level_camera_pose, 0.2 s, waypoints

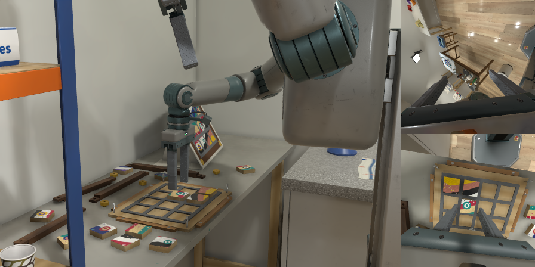R -62 477 1389, -1 100 0, -41 0 -91, 64. L -31 20 775, 23 64 -74, 20 71 67, 128. Base. Camera 539, 0 23 97, 100 -1 0
R484619597499600500459500409064 L492505444523564426520571567128 B500500500

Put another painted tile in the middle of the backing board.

R484620597500600500459500409064 L492505444522564426520571568128 B500499500
